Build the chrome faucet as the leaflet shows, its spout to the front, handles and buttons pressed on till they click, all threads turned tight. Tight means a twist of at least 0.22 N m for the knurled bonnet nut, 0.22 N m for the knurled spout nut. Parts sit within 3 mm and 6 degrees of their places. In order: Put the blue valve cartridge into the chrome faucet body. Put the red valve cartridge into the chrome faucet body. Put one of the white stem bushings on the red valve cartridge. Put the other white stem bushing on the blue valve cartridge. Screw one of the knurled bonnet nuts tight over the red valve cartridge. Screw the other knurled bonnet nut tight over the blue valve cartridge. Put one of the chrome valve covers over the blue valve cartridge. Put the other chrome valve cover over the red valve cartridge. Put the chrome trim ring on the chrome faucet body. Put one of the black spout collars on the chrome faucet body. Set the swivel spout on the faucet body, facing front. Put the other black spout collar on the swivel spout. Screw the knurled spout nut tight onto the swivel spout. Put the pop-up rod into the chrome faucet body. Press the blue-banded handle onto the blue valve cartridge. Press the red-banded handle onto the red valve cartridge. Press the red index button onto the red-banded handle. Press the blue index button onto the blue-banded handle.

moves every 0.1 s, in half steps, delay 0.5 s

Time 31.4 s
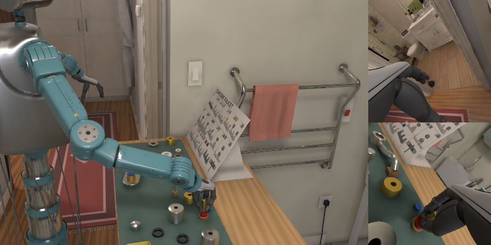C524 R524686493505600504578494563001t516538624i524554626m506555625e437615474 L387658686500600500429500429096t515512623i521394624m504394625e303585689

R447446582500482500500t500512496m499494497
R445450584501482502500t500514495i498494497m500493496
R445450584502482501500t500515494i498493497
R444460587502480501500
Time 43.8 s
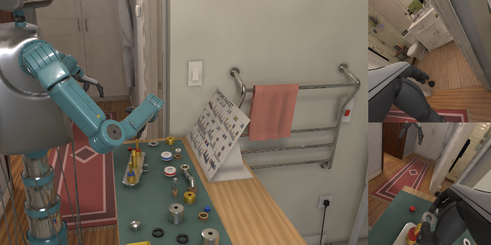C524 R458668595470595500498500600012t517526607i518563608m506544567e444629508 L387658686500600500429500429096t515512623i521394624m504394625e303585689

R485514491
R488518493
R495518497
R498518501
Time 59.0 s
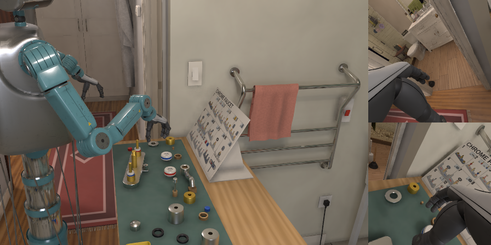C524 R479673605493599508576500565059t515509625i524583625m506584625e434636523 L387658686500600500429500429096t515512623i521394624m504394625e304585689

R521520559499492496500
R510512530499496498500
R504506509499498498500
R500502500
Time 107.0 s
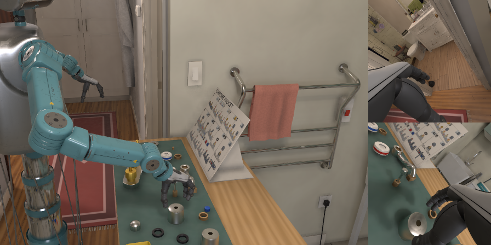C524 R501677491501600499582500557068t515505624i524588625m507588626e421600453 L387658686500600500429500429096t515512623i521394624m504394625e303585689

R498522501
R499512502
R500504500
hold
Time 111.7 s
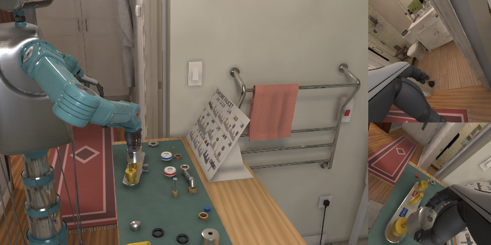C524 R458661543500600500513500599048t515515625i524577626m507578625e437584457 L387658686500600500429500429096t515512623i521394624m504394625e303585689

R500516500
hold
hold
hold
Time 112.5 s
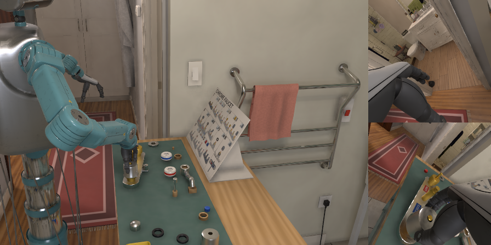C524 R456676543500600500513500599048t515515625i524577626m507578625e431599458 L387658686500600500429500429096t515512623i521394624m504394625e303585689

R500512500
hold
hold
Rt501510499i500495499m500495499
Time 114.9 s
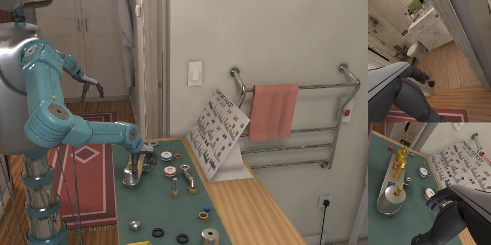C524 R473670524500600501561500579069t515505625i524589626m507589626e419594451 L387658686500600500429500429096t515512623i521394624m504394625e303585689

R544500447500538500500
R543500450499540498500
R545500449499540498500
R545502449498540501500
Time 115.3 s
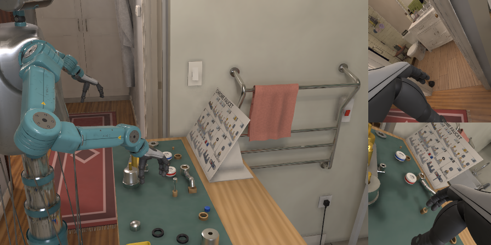C524 R482670513500600500581500558069t515505625i524589626m507589626e413600451 L387658686500600500429500429096t515512623i521394624m504394625e303585689

R545504449498538501500
R543504450500538500500
R543504450499538498500
R543506450499540498500e519518516
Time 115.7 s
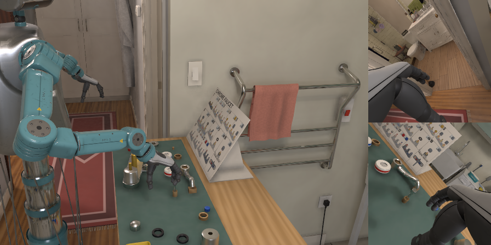C524 R491670502500600501594500533069t515505625i524589626m507589626e410606453 L387658686500600500429500429096t515512623i521394624m504394625e303585689

R545508449500540500500e523516517
R544506447498540501500
R544508447498538501500
R545510449499538498500
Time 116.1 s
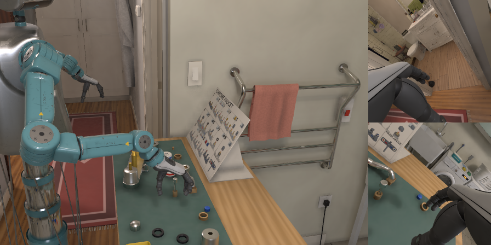C524 R500671491500600500600500505069t515505625i524589626m507589626e412610456 L387658686500600500429500429096t515512623i521394624m504394625e303585689

R545510449499538498500
R545510449500540500500
R545510449498540501500
R545512449498540499500
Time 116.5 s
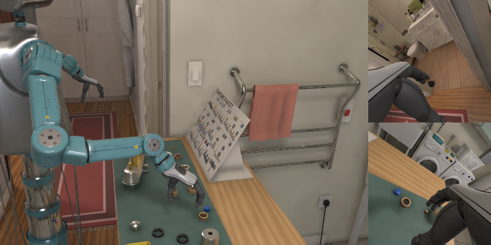C524 R509672480499600500597501477069t515505625i524589626m507589626e418614460 L387658686500600500429500429096t515512623i521394624m504394625e303585689

R541512450498538499500
R533510459500530500500
R525508471500522500500
R514504484499512498500
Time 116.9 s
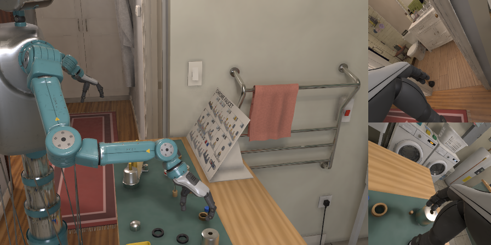C524 R519674470500600501587501450069t515505625i524589626m507589626e426617467 L387658686500600500429500429096t515512623i521394624m504394625e303585689

R505502495
hold
hold
R500516500
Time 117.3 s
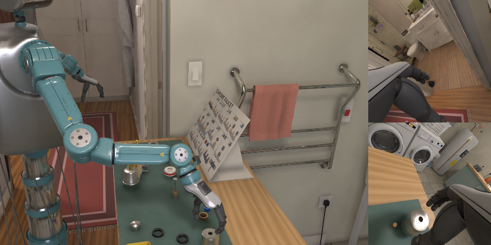C524 R526677461500600501573501432069t515505625i524589626m507589626e435617474 L387658686500600500429500429096t515512623i521394624m504394625e303585689

R502534499
R502540501
R501536502
R500530500
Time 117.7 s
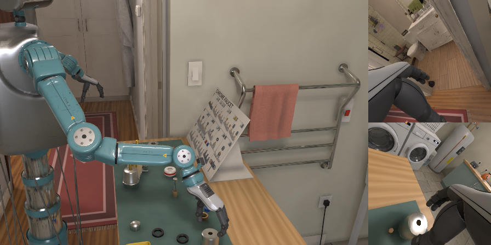C524 R527677460501600500572500431069t515505625i524589626m507589626e436617474 L387658686500600500429500429096t515512623i521394624m504394625e303585689

R500522500
R500512500
hold
hold
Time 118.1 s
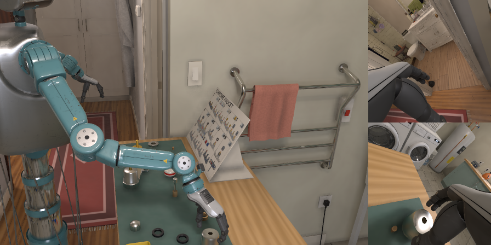C524 R527684460500600500572500431069t515505625i524589626m507589626e437619478 L387658686500600500429500429096t515512623i521394624m504394625e303585689

hold
Rt500503500i500497500m500495500
hold
Ri500497500m500495500
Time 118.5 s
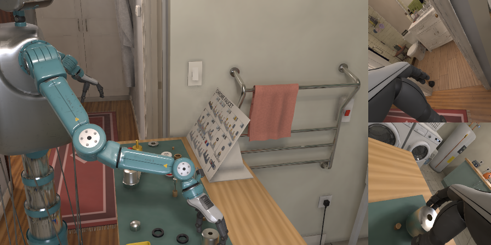C524 R527687460501600500572500431069t515505625i524589626m507589626e438620479 L387658686500600500429500429096t515512623i521394624m504394625e303585689

Rt500503500i500496500m500495500
Rm500495500
Rt500503500i500496500m500494500
Rt500503500i500496500m500494500
Rt500503500i500496500m500500499
Rt500503500i500495500
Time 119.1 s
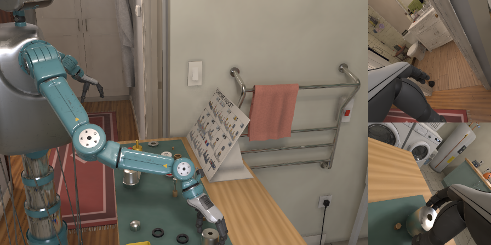C524 R527687460501600500572500431062t515507625i524586626m507583626e438620479 L387658686500600500429500429096t515512623i521394624m504394625e303585689

Rt500499500i500494500
Ri500494499
Rt500503499i500498499m500498500
Rt501511499i499498499m500496500
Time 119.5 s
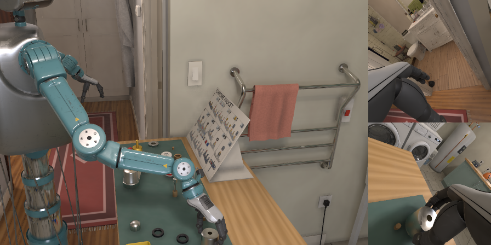C524 R527687460501600500572500431053t515511625i524581626m507577626e438620479 L387658686500600500429500429096t515512623i521394624m504394625e303585689

Rt501516498i499497499m499494499
R501486502i499494499
R501460502t501513499i499491499m500493499
R493440514500496500500
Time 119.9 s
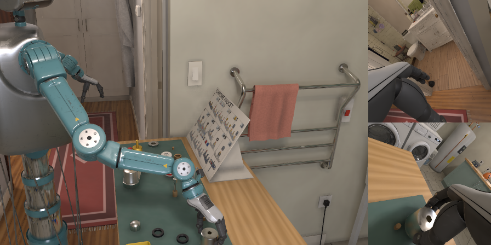C524 R527687460501600500572500431053t515509625i524575625m507579625e438620479 L387658686500600500429500429096t515512623i521394624m504394625e303585689

R479438538500486500500t500513499e468486457
R465446565501476502500
R456458584501468502500
R448470596500464500500
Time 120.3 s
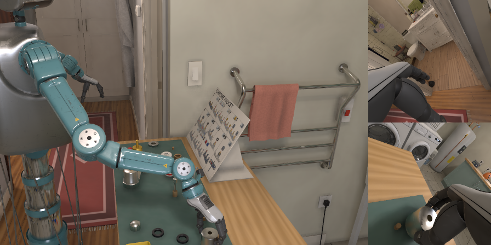C524 R527685461501600500572500431048t515514624i524578625m506577625e437619478 L387658686500600500429500429096t515512623i521394624m504394625e303585689

R447476600500462500500
R447478600501462502500
R447476600501462502500e480494485
R447478600501462502500e484494488
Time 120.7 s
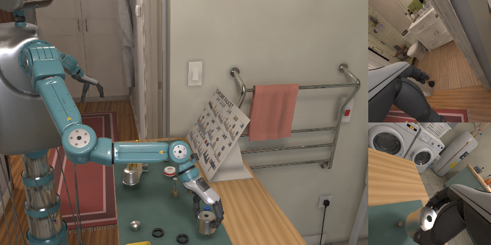C524 R522673470500600500580500440048t515513624i524576625m507576625e429617469 L387658686500600500429500429096t515512623i521394624m504394625e303585689

R447480600501462502500e492496492
R447482600502462501500e497500497
R447482600502462499500e502500501
R447484600500462500500
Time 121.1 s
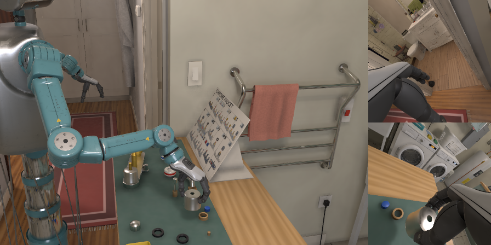C524 R511668491501600500593499463048t515513624i524576625m507576625e422618465 L387658686500600500429500429096t515512623i521394624m504394625e303585689

R449484600501462502500
R449486600501462502500
R447488600502462501500
R447488600502462499500
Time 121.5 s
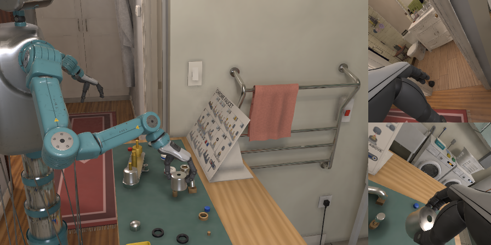C524 R500664511500600500599499489048t515513624i524576625m507576625e421617464 L387658686500600500429500429096t515512623i521394624m504394625e303585689

R447488600500462500500
R447492600501462502500
R448494602501462502500
R448494602502462499500
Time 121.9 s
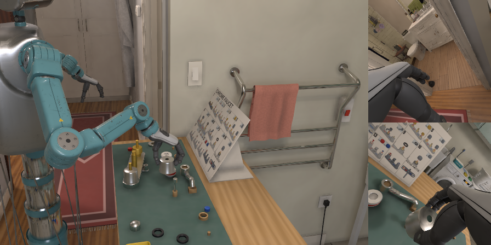C524 R489661532500600499599500517048t515513624i524576625m507576625e425619468 L387658686500600500429500429096t515512623i521394624m504394625e303585689

R448494602502462499500
R447496600501462502500
R449498600501462502500
R453500589500466500500
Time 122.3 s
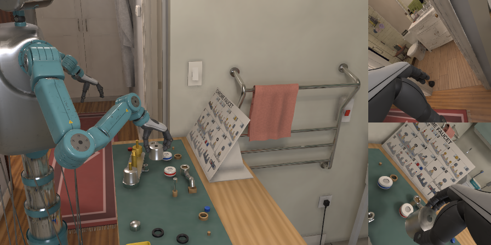C524 R478659553500600499590500543048t515513624i524576625m507576625e430625478 L387658686500600500429500429096t515512623i521394624m504394625e304585689

R462500570502474499500
R475498546502482501500
R489500521
hold
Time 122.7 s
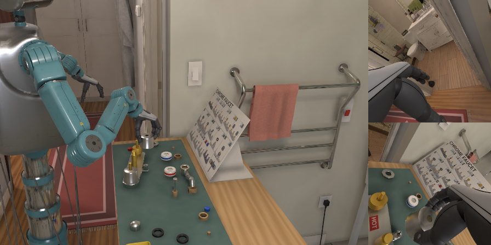C524 R467658575500600499575500566048t515513624i524576625m507576625e434631492 L387658686500600500429500429096t515512623i521394624m504394625e304585689

hold
hold
hold
R488510516
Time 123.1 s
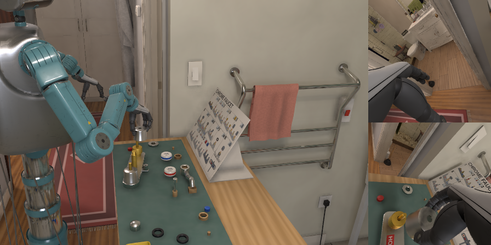C524 R460658588500600500563500578048t515513624i524576625m507576625e436633500 L387658686500600500429500429096t515512623i521394624m504394625e303585689

R477522531
R479538530
R489550519
R496558507
R497558503
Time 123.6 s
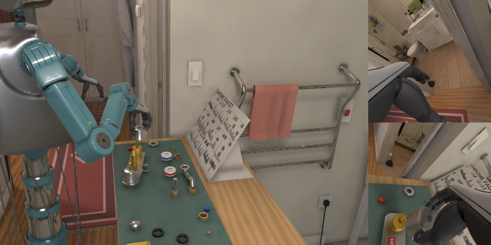C524 R460658588500600500563500578048t515513624i524576625m507576625e435633501 L387658686500600500429500429096t515512623i521394624m504394625e303585689

R500546500t502514498m500494498
R500532500
R500516500
hold
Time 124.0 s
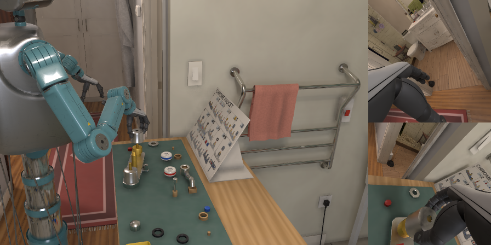C524 R457667593500600500563500578048t515513624i524576625m507576625e431636504 L387658686500600500429500429096t515512623i521394624m504394625e303585689

R499500498
hold
hold
R500516500
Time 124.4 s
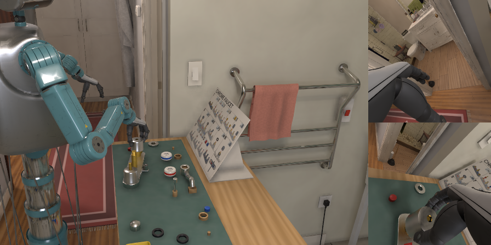C524 R457675593500600500563500578048t516513624i524576625m507576625e429637503 L387658686500600500429500429096t515512623i521394624m504394625e303585689

R500532500e498500499
R500534500
R500524500
R500514500
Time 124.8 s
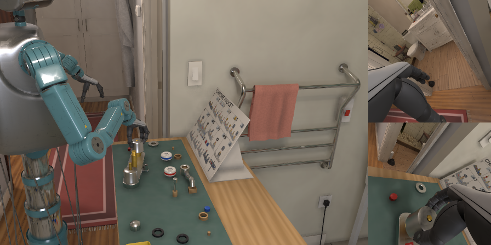C524 R457676593500600500563500578048t516513624i524577625m507576625e428637503 L387658686500600500429500429096t515512623i521394624m504394625e303585689

hold
hold
Rt500514498
hold
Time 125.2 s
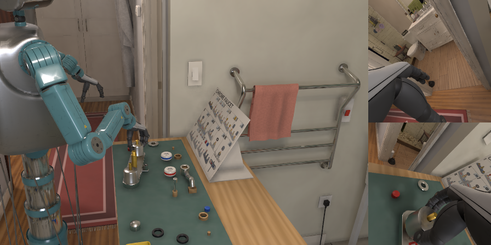C524 R457681593500600500563500578048t516513624i524577625m507576625e428638503 L387658686500600500429500429096t515512623i521394624m504394625e303585689

Rt500507500i500496500m500497500
R500498500t501500500i500500501m500499500
Rt500499500i500501500m500501500
R500498500t500499500i500502500m500502500
Rt500498500m500502500
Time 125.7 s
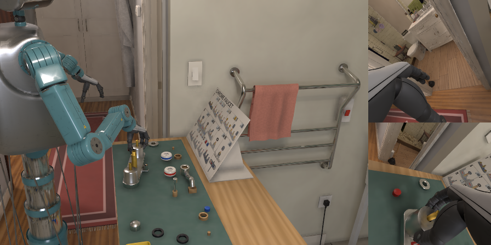C524 R457682593500600500563500578048t516513624i524577625m507576625e427638503 L387658686500600500429500429096t515512623i521394624m504394625e303585689

Rt500497500i500503500m500503500
R500486500t500493500i500508500m500508500
R500464500t500496500m500508500
R505442513500498500500
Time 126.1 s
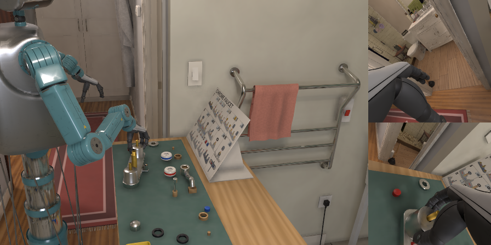C524 R457682593500600500563500578052t516511624i524579626m507578625e427638503 L387658686500600500429500429096t515512623i521394624m504394625e303585689

R515428533500494500500
R523442558500488500500
R531476579500484500500
R535518586500482500500
R534546584500482500500
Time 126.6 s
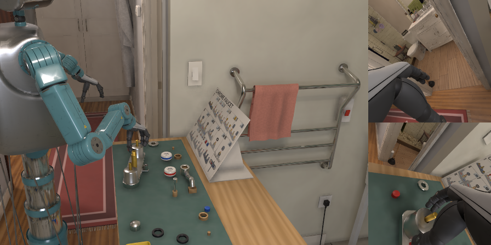C524 R457677594500600500563500578065t516506624i524586626m507586625e429637504 L387658686500600500429500429096t515512623i521394624m504394625e303585689

R531562579500482500500
R530566577500484500500
R528560567502486499500
R520548553501490498500
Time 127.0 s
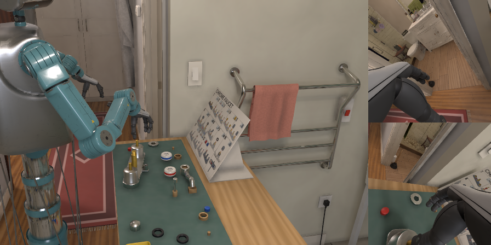C524 R462669607500600500555500583066t516506624i524587626m507587625e437635518 L387658686500600500429500429096t515512623i521394624m504394625e304585689

R512532532501494498500
R505514513
hold
hold
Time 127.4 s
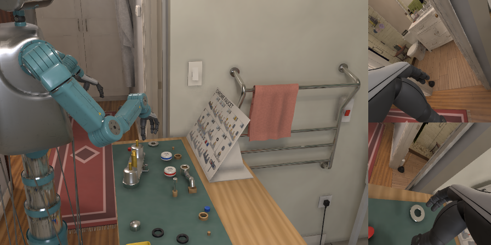C524 R469681623499600499545501589066t516506624i524587626m507587625e439632534 L387658686500600500429500429096t515512623i521394624m504394625e304585689

hold
hold
R500520500t500503500m500499500
R498536501t500507500i500498500m500497500
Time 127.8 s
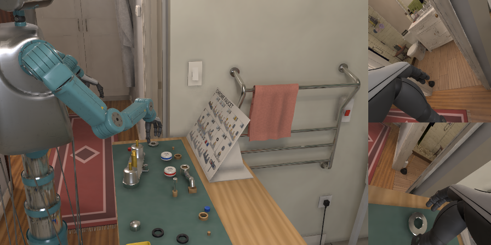C524 R471686629500600500541500591066t516506624i524587626m507587625e438630539 L387658686500600500429500429096t515512623i521394624m504394625e304585689

R498538501t500502500i499500500m500499500
R501526502t500506500i500497500m500497500
R500514500t499498500i500499500m500501500
R500506500
Rm500501500
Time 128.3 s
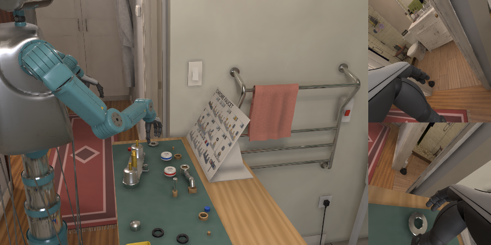C524 R471689629500600500541500591064t516507624i524587626m507587625e437631539 L387658686500600500429500429096t515512623i521394624m504394625e303585689

Rt500497500i500501500
Rt500497500
Rt500504500i500496500m500495500
hold
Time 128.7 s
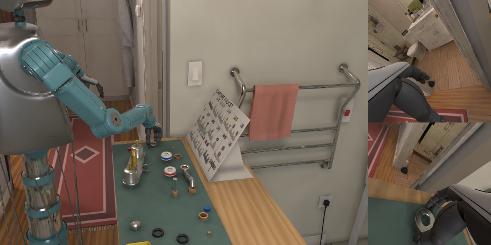C524 R471693629501600500541500591059t515511624i524585626m507585625e437631540 L387658686500600500429500429096t515512623i521394624m504394625e303585689

Rm500495500
Rt500505500i500495500m500495500
Rm500495500
Rt500504500m500495500
Rt500504500i500495500m500495500
Rt500504500m500495500
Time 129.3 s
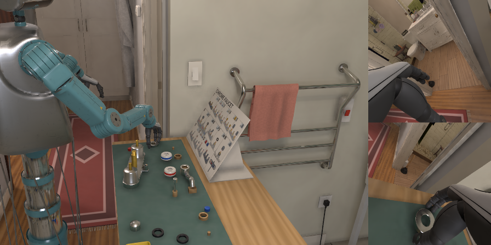C524 R471693629501600500541500591056t515511624i524583626m507581625e437631540 L387658686500600500429500429096t515512623i521394624m504394625e303585689

Rt500505500i500494500m500501500
Rt500500499i500494500m500501500
Ri500494500
Rt500499500i500493500
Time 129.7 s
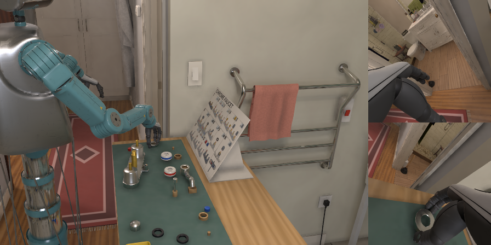C524 R471693629501600500541500591050t515513625i524580626m507576625e437631540 L387658686500600500429500429096t515512623i521394624m504394625e303585689

Ri500493499
Ri500492499
Rt500504500i499496499m500499500
Rt500509499i499496499m500497499
Rt501510499i499495499m500496499
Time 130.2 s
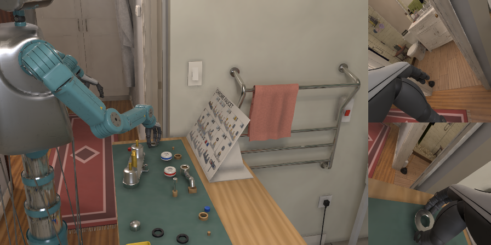C524 R471693629501600501541499591047t515513624i524575626m507576625e437631540 L387658686500600500429500429096t515512623i521394624m504394625e303585689

Rt501509499
R500490494i499493499m500496499
R498468486
R496446470
R489438443500502500500
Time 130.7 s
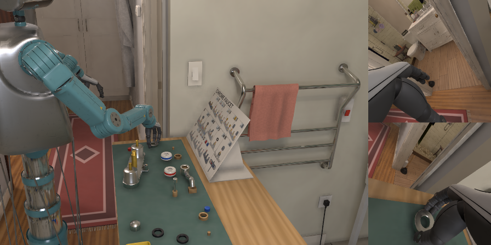C524 R471693629501600500541499591044t515514624i524573626m507575625e437631540 L387658686500600500429500429096t515512623i521394624m504394625e303585689

R488436421501504502500
R486436413501506502500
R486436413498506501500e512494410
R486438413498504501500
